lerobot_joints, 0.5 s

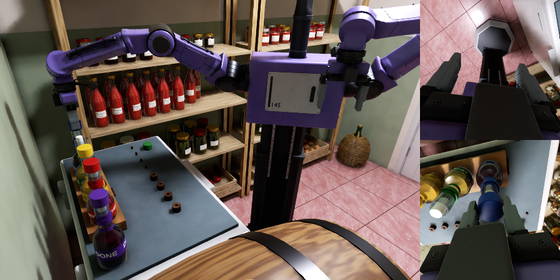R joints 144 44 -57 53 36 -87 4, 317 -771 1106, 0 0 -100, -75 -66 0, 42. L joints 155 39 65 122 -7 -103 101, 321 102 1239, 0 0 -100, 0 -100 0, 94. Torso joints 822. Base. Camera 1124 -124 1522, -87 -16 -47, -18 98 0
{"right_j1.pos": 144.1, "right_j2.pos": 43.9, "right_j3.pos": -56.7, "right_j4.pos": 53.5, "right_j5.pos": 36.4, "right_j6.pos": -87.0, "right_j7.pos": 4.3, "right_grip.pos": 44, "left_j1.pos": 155.3, "left_j2.pos": 39.2, "left_j3.pos": 64.8, "left_j4.pos": 121.9, "left_j5.pos": -6.5, "left_j6.pos": -102.9, "left_j7.pos": 101.0, "left_grip.pos": 100, "t1.pos": 822.1, "forward.pos": 0.0, "left.pos": 0.0, "turn_left.pos": 0.0}

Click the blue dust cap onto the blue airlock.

{"right_j1.pos": 143.6, "right_j2.pos": 44.2, "right_j3.pos": -56.3, "right_j4.pos": 53.8, "right_j5.pos": 36.2, "right_j6.pos": -85.9, "right_j7.pos": 3.8, "right_grip.pos": 21, "left_j1.pos": 155.3, "left_j2.pos": 39.2, "left_j3.pos": 64.8, "left_j4.pos": 121.9, "left_j5.pos": -6.5, "left_j6.pos": -102.9, "left_j7.pos": 101.0, "left_grip.pos": 100, "t1.pos": 822.1, "forward.pos": 0.2, "left.pos": 0.0, "turn_left.pos": 0.0}
